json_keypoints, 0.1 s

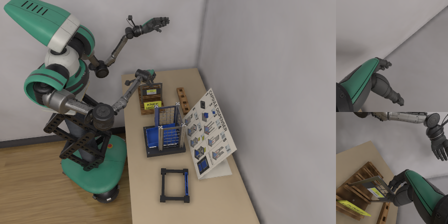R 456 139 196, 35 19 -92, -30 95 9, 7, tips 15 34 124, 23 56 125, 5 56 124, -10 40 65, -21 39 59. L 502 418 440, 94 -32 10, -30 -94 -17, 96, tips 15 12 123, 21 -106 124, 4 -106 125, -13 -107 122, -28 -104 102. Base. Camera 634 -971 1209, -4 66 -75, 100 9 3
{"right": {"points": [414.4, 116.1, 306.5, 460.3, 126.4, 195.2, 452.2, 152.0, 197.5], "thumb": [14.9, 34.3, 123.6], "index": [23.4, 56.1, 124.6], "middle": [5.4, 56.3, 124.2], "ring": [-9.7, 40.4, 65.3], "little": [-21.4, 38.8, 58.8]}, "left": {"points": [388.5, 455.6, 427.2, 484.5, 363.2, 429.9, 518.8, 472.3, 449.3], "thumb": [15.0, 12.0, 123.1], "index": [21.1, -105.7, 124.2], "middle": [4.0, -106.2, 125.3], "ring": [-12.6, -106.9, 121.5], "little": [-28.1, -104.4, 102.2]}, "base": [0.0, 0.0, 0.000]}

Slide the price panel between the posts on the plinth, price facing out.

{"right": {"points": [414.3, 116.0, 306.5, 461.5, 122.2, 194.9, 450.8, 156.1, 197.9], "thumb": [15.0, 31.1, 123.8], "index": [23.5, 61.7, 125.5], "middle": [6.5, 61.8, 125.2], "ring": [-9.7, 40.5, 65.4], "little": [-21.4, 38.8, 59.8]}, "left": {"points": [388.4, 455.7, 427.2, 484.4, 363.3, 429.9, 518.8, 472.4, 449.3]}, "base": [0.1, -0.2, 0.000]}
